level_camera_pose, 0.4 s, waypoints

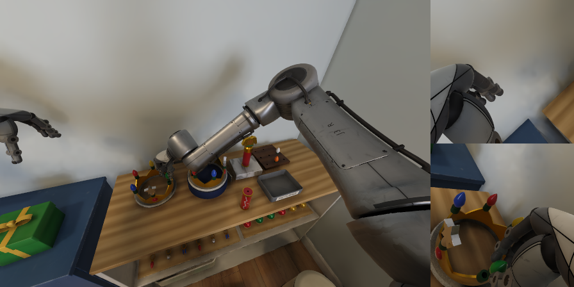R -205 485 412, 0 100 0, -84 -1 55, 12, tips 16 36 134, 27 63 135, 6 64 135, -12 46 60. L -538 271 344, 0 100 0, 12 0 -99, 104, tips 9 10 133, 25 -112 135, 6 -113 135, -11 -113 131. Base. Camera 612, 0 61 79, 100 0 0
R449621353500600500416499555012t500500500i500500500m500500500r500500500 L366568336500600500512500401104t500500500i500500500m500500500r500500500 B500500500

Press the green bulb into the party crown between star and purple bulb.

R448623353498600495416502555000t498526490i497486494m499489495
